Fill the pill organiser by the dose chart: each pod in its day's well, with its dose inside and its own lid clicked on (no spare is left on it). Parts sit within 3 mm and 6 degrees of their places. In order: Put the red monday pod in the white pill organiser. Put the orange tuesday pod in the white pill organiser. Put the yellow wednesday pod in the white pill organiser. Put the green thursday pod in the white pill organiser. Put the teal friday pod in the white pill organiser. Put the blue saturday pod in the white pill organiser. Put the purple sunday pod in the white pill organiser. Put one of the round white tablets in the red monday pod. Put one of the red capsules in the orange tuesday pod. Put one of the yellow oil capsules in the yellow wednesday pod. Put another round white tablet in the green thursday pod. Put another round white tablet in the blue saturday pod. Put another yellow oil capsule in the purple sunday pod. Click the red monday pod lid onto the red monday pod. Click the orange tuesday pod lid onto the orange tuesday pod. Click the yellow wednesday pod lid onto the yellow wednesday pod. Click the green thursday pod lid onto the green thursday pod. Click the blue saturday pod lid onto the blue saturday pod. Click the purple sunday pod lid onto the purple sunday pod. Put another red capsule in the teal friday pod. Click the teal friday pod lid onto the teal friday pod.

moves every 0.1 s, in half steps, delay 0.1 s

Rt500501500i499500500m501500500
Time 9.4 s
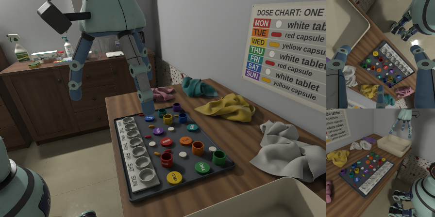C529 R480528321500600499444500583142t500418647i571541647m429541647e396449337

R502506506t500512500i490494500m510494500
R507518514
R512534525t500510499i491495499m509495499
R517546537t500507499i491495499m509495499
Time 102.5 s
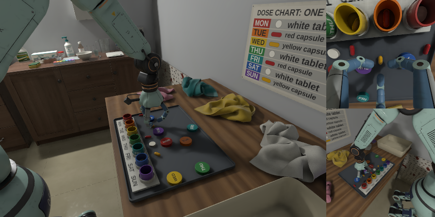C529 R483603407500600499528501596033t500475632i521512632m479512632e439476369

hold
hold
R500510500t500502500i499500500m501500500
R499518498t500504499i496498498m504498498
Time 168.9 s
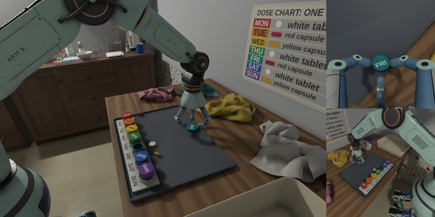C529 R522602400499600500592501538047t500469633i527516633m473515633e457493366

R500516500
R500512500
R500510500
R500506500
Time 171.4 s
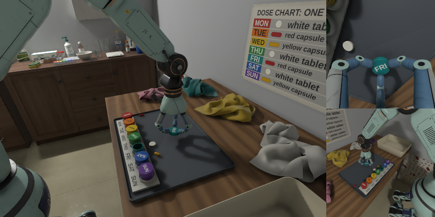C529 R502599385500600500593500536037t500473633i524513633m478513633e447477360

R420480445498502501500
R419482444
R420482443498502501500
R428484447
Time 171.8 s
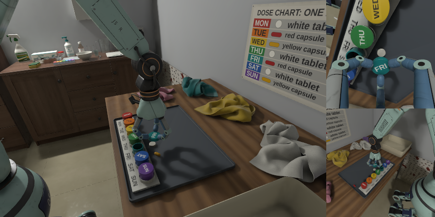C529 R484595373500600500594500535037t500473633i524513633m478513633e435465353

R440486458499502503500
R462496475499502503500
R483508490
R498512497
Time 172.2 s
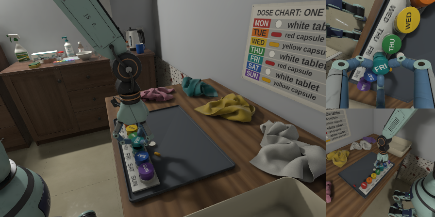C529 R472593366500600500594500533037t500473633i524513633m478513633e426459348

hold
hold
hold
R502506499t500505497i492496496m508497496
R503512498t500508496i488494494m512495494
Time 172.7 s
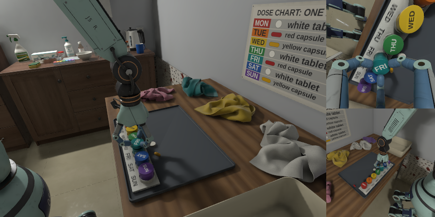C529 R472594365499600500594501533037t500473633i524513633m478513633e428460348

R502514499t500508495i487494493
R500514500
R500514500m512494493
R500518500t500508497m513494492
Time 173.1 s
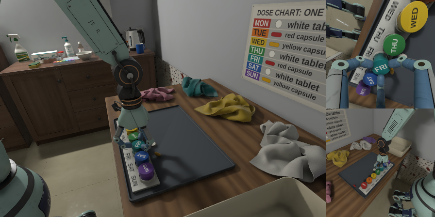C529 R473597365499600500594501533037t500474632i523514633m477513634e429461349

R500518500
R502518499
hold
Rm511493495
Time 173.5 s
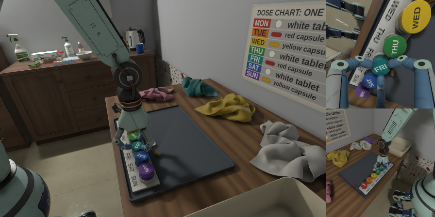C529 R473598365500600500594500533037t500473632i524513632m478514631e431461350

R502508499
R502502499
R501500497
hold
